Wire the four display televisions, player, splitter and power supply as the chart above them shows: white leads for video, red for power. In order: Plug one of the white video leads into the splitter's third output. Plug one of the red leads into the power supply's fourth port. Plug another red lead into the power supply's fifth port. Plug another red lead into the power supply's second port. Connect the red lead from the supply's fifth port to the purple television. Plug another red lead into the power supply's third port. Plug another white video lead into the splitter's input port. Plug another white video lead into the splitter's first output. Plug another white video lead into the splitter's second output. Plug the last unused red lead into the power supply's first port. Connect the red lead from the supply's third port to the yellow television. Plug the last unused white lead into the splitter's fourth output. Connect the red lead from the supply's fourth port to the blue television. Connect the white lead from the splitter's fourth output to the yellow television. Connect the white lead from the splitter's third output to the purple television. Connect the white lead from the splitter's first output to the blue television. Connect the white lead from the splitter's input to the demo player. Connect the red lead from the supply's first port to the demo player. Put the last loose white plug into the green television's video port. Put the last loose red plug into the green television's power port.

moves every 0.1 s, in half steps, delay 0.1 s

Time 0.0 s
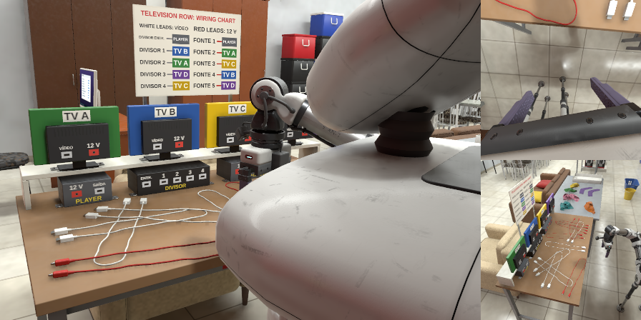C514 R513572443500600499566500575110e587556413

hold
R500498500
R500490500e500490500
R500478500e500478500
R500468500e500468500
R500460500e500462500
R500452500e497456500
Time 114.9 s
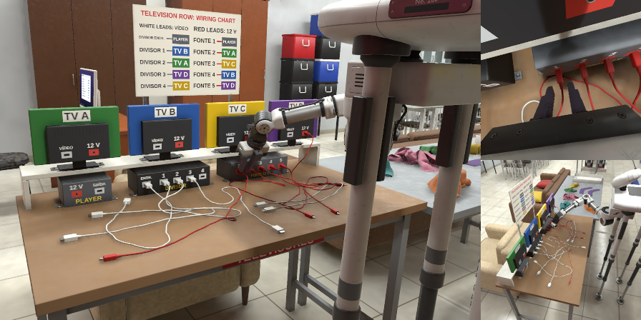C514 R508598615475587543586500551027e607526573

R562450414500506500500e565454461
R578456423499520501500e565456455
R599464447499542501500e563460452
R612478480500562500500e548468461
R613492510500576500500e530478473
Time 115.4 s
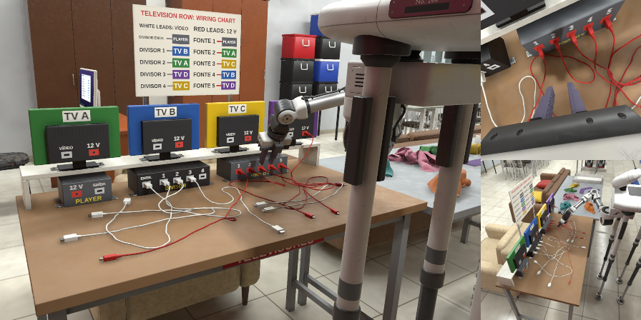C514 R529587597484586548595500531027e624514562

R611502528499582501500e517490483
R614508534497584500500e523526492
R614510534499586499500e521540499
R613514532499586499500e516528499
R613516532500584500500e510514496
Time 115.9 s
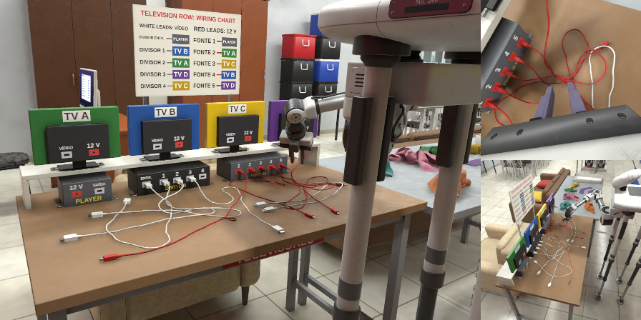C514 R559588604522586546590500457027e632516558

R614520531500584500500e511514494
R613522529499584499500e507506496
R607524529499582499500e504506499
R599522526500574500500e506514500
R583520522500564500500e508522500
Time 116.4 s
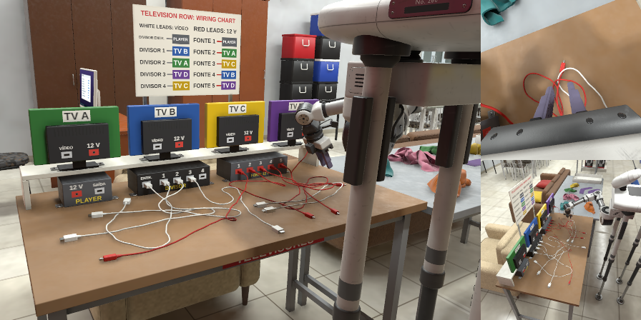C514 R588593612547586517535500406027e634519556

R563516516500548500500e504518501
R541512510500532500500
R523506506501518499500
R510502502
hold
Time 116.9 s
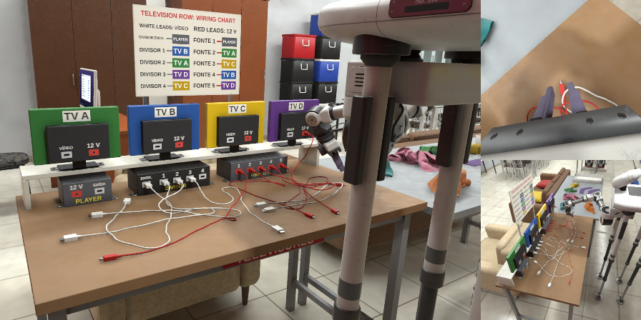C514 R601596615551586501502500400027e636523556

hold
hold
hold
R508514503
R516532504499502501500
R520544503
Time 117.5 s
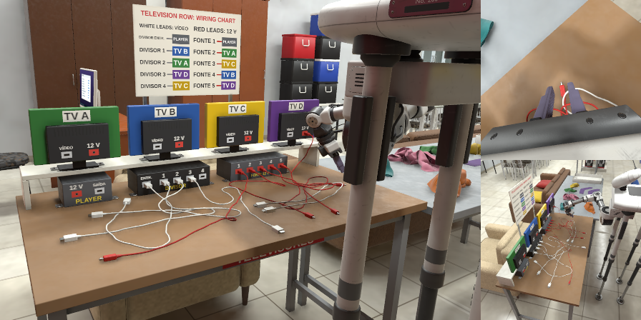C514 R602598616551586501502500400027e636524556

R518546502500502500500
R513542502501502501500e501516501
R507538501
R503532500
R500526500
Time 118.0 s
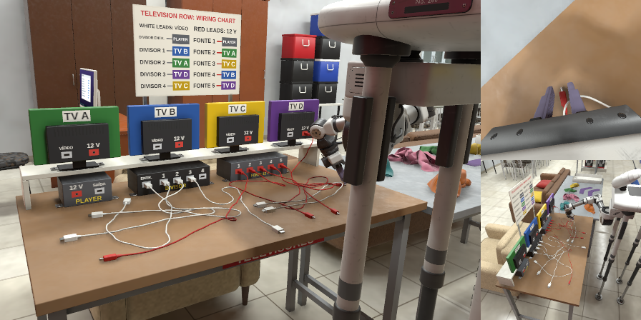C514 R606609616550587500500500400027e637530556

R492514500
R483504500
R477500500
R477500500
R480504500
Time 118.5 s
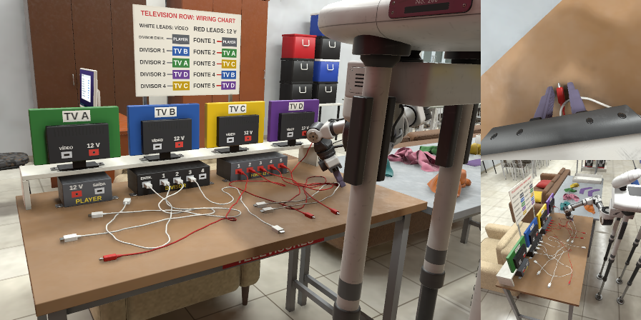C514 R602612616550587500500500400027e636532558

R486506500500500500473
hold
hold
hold
hold
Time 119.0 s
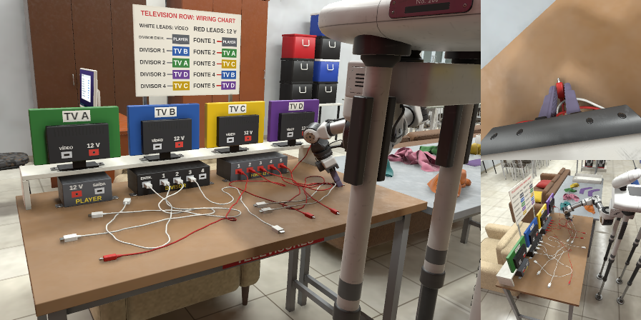C514 R600612616550586500500499400013e634533559

hold
hold
hold
R500500500500500500500
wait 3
R500500500500500500510
R500500500500500500508
hold
hold
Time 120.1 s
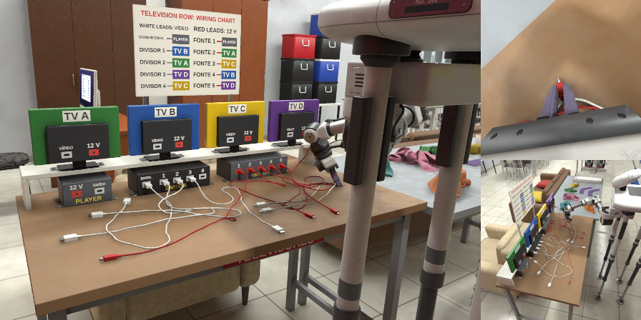C514 R600612616550587500500499400012e634533559

hold
hold
R499500501
R494500503
R491500503501500501500
R492502500
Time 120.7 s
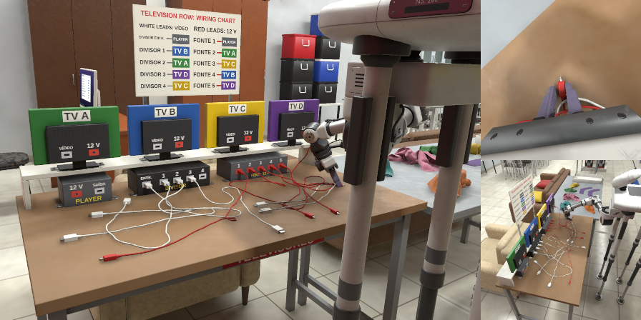C514 R599612616550587500500499400020e634533560

R494504500
R494504500500500500500
hold
hold
R497504500500500500480
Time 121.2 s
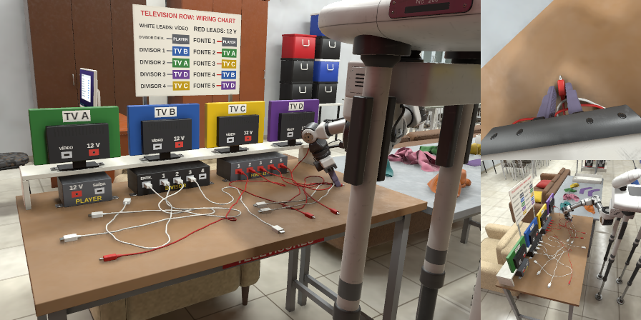C514 R598612616550586500500500400020e633533560

hold
hold
R497504500500500503500
hold
hold
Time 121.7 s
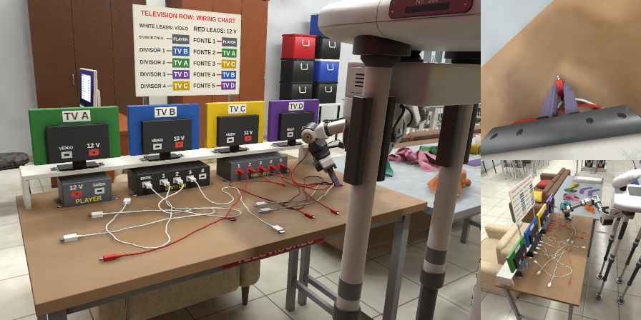C514 R598612616551586500500500400012e633533560

hold
hold
R499482501
R496458499501496501500
R483432494500484500500e503454492
R463420488500468500500
